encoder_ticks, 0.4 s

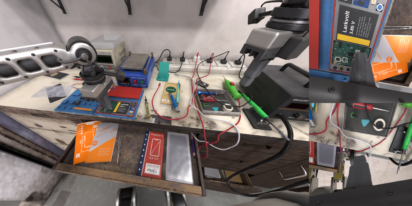R joints 139 70 -110 118 -63 105 39, 330 -300 271, 0 0 -100, 17 -98 0, 0. L joints 94 38 -90 103 -86 91 -41, 434 137 126, 0 0 -100, -96 28 0, 0. Torso joints 227. Base. Head -8 45. Camera 120 -11 431, 70 -10 -71, -14 -99 0
3628,2842,793,3389,1326,3246,2488,0,3119,2483,1020,3225,1065,3087,1583,0,227,0,0,2048,1957,2560

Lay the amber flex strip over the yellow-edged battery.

3626,2843,792,3391,1323,3244,2489,0,3114,2515,998,3232,1055,3067,1556,0,229,0,0,2048,1957,2560
